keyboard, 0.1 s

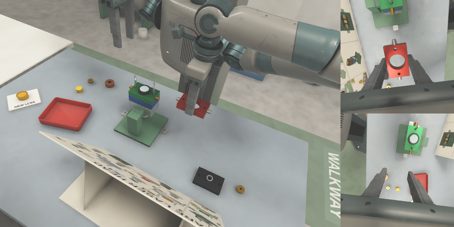R -112 350 631, 0 100 0, -44 1 -90, 56. L 112 449 463, 0 100 0, 44 0 90, 55. Camera 1495, 7 73 68, 100 -9 0

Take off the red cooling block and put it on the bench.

R> d14 f2 s18 L> d16 f14 s8 x10
